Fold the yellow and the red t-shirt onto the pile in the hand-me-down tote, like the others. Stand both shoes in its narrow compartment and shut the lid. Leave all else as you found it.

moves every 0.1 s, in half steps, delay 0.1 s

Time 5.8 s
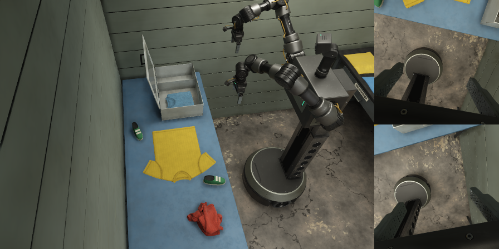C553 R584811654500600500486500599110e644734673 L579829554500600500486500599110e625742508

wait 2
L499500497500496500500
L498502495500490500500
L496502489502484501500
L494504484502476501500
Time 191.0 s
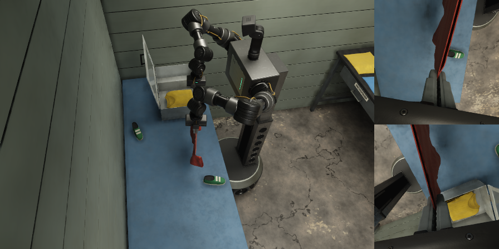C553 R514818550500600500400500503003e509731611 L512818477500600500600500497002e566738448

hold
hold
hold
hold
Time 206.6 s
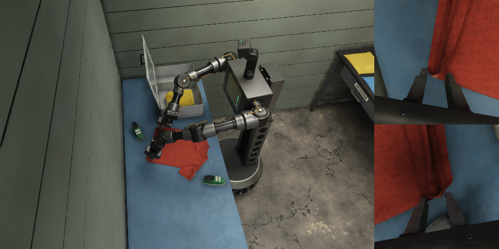C553 R451935574470590532408464513030e493836596 L433935503464593509590537477030e517845496

R506454492 L506452501
R507438490500500500508 L513438501500500500510
R507432490501496498500 L517430501501496498500
R506434487500490496500 L522434501502492496500
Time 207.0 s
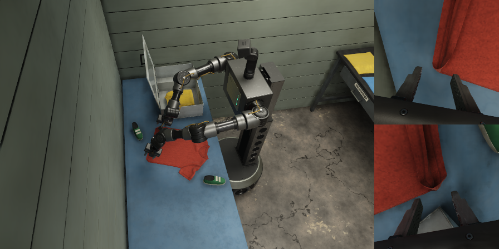C553 R452924573469590532407464512050e492828597 L435924503464593509590537478050e518835488

R503442488499480493500 L524442505503486495500
R501446489498472490500 L526446505502482492500
R502450492499470488500 L531450510502480490500
R502450490500470487500 L533450511502480490500
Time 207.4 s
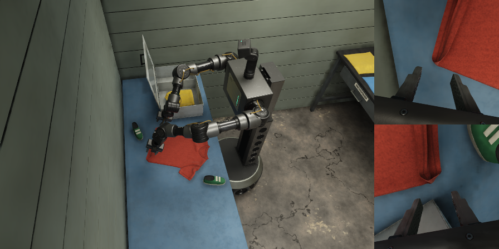C553 R453913570470592526405470497050e491818601 L440913504467594506594533489050e519825483

R502452490499470488500 L537454510502478490500
R501454487499468488500 L539452511502478490500
R502454490499468488500 L543454517502478490500
R502456490499468488500 L544454518502478490500
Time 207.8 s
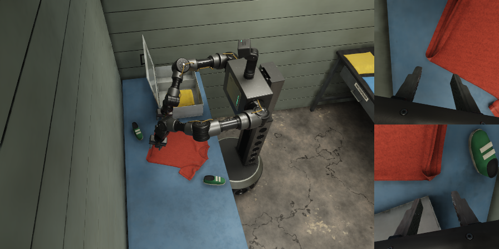C553 R453904568472594519406477476050e490809605 L448904506473596503596527504050e521818480

R502456492499470488500 L548458520502478490500
R500460491499470488500 L551460523502478490500
R500460491499468488500 L554462525502480490500
R500462491499468488500 L556462526502480490500
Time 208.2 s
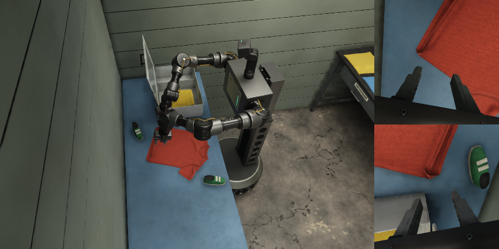C553 R453896566476596513411484457050e491803609 L458896511478598501596521518050e522812478

R500464491499468488500 L560464528502478490500e511460496
R500466491499470488500 L563466531502478490500e511446505
R499470493497470488500 L566470533501478489500e511446510
R498472495499470488500 L567472536502478490500e510458507
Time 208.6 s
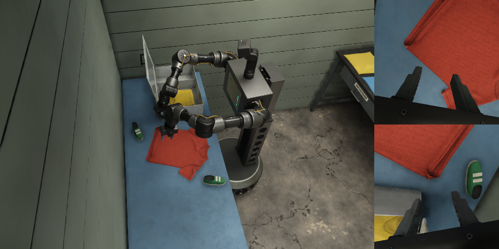C553 R453889565482598508422491439050e491798611 L470889516484599499593516533050e525803478

R496474494499468488500 L571474537502478490500e510460507
R497476492499468488500 L575476539503480488500e511462505
R496478494499468488500 L578480541502480490500e509464509
R495482496499470488500 L579484543502478490500e510462511
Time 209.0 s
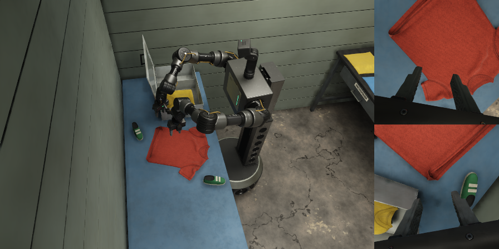C553 R453884563489599504436496423050e492795611 L485884523490600498588509546050e527796479

R494486495499470488500 L582486547502478490500e509466513
R493488497499470488500 L585488546503480488500
R493492497498470490500 L583492545502480490500
R493494497497474492500 L575494539502482490500
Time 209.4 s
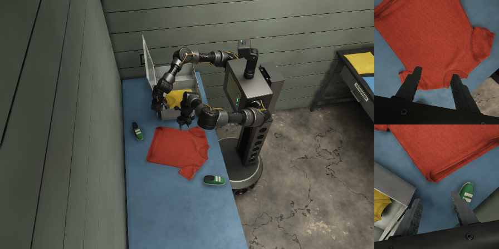C553 R451882563496600501454499411050e493794609 L501882532496600499581504559050e528791481

R495498497499480493500e499512493 L558498531503486493500
R496498500500488496500 L538500522503492495500
L519500511
R498500499500498500500
